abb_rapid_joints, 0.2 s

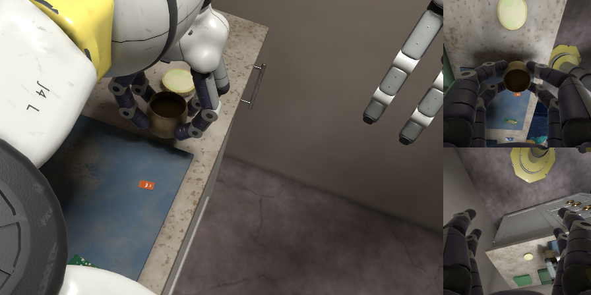R joints 136 16 -92 97 -45 94 144, 467 -1 226, 0 0 -100, -46 89 0, 202, tips 29 -117 235, 29 116 235, -29 116 235, -29 -116 235. L joints -41 140 55 100 -56 85 -84, 658 337 74, 0 0 -100, -65 -76 0, 44, tips 30 34 234, 29 -35 234, -29 -35 234, -29 34 234. Torso joints 429. Camera 179 605 667, 49 -42 -77, -47 -87 17
T_ROB_R: MoveAbsJ [136.4,16.0,-92.5,97.3,-45.4,94.4,144.5], vmax, fine, tool0;
T_ROB_R: g_MoveTo 201.7;
T_ROB_R: Set_thumb [29.5,-116.6,234.7];
T_ROB_R: Set_index [29.5,116.4,234.7];
T_ROB_R: Set_middle [-29.5,116.4,234.7];
T_ROB_R: Set_ring [-29.5,-116.4,234.7];
T_ROB_L: MoveAbsJ [-41.4,139.7,55.2,100.2,-56.2,84.7,-83.6], vmax, fine, tool0;
T_ROB_L: g_MoveTo 43.6;
T_ROB_L: Set_thumb [29.9,34.3,234.3];
T_ROB_L: Set_index [29.5,-34.9,234.3];
T_ROB_L: Set_middle [-29.5,-35.0,233.9];
T_ROB_L: Set_ring [-29.5,34.2,233.7];
Set_torso [429.5];

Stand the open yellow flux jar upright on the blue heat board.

T_ROB_R: MoveAbsJ [136.4,15.9,-92.5,97.4,-45.4,94.3,144.5], vmax, fine, tool0;
T_ROB_L: MoveAbsJ [-40.6,135.9,55.0,100.6,-57.5,86.7,-85.8], vmax, fine, tool0;
T_ROB_L: g_MoveTo 28.9;
T_ROB_L: Set_thumb [29.6,19.5,229.6];
T_ROB_L: Set_index [29.5,-13.2,227.8];
T_ROB_L: Set_middle [-29.5,-15.6,227.6];
T_ROB_L: Set_ring [-29.5,15.7,227.6];
